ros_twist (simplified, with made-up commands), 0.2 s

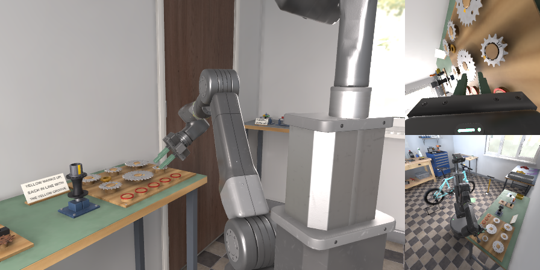R 616 94 56, -11 78 -61, 8 -61 -79, 24. Base. Camera -481 353 381, 91 -37 -19, -37 -93 0

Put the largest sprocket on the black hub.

twist: {linear: {x: -0.003, y: 0.010, z: -0.017}, angular: {x: 0.00, y: 0.00, z: 0.00}}
gripper: {position: 0.024}
cmd_vel: {linear: {x: 0.000, y: 0.000}, angular: {z: 0.00}}
